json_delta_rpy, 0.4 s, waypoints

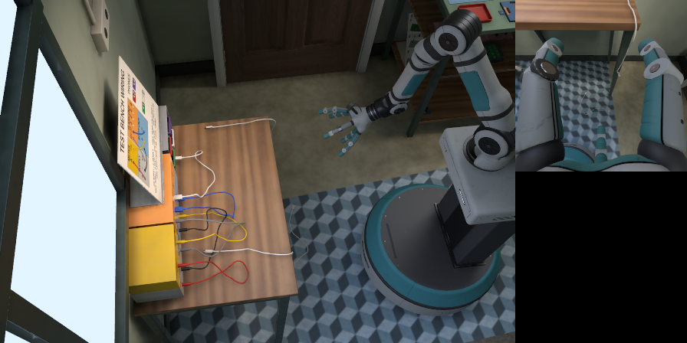R 491 -251 798, 82 2 -57, -45 -60 -66, 158, tips 0 -90 146, 85 -28 146, 53 73 147, -52 73 147, -86 -28 147. Base. Camera 878 781 2360, -5 -49 -87, -99 11 0

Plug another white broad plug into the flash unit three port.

{"arm": {"position": {"x": -0.2, "y": -0.2, "z": -100.4}, "index": {"index_x": 0.7, "index_y": 0.3, "index_z": 0.1}, "middle": {"middle_x": 0.0, "middle_y": 0.1, "middle_z": 0.0}, "ring": {"ring_x": -0.1, "ring_y": 0.2, "ring_z": -0.1}, "little": {"little_x": -0.1, "little_y": 0.3, "little_z": -0.2}}, "base": {"forward": 0.2, "left": 0.0, "turn_left": 0.0}}
